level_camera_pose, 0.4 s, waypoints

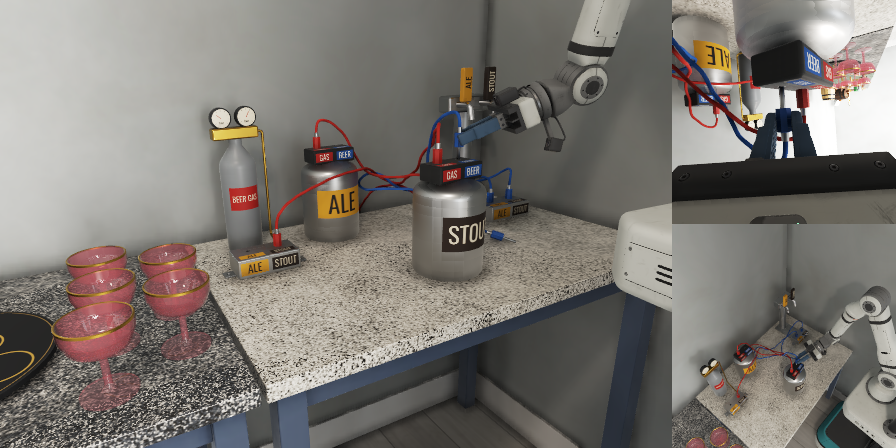R 231 121 869, -92 40 -1, 1 0 -100, 15. Camera 375, -1 31 95, 100 4 0
R558530467408540499501500400015

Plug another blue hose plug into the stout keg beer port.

R558533467408540499501500400000
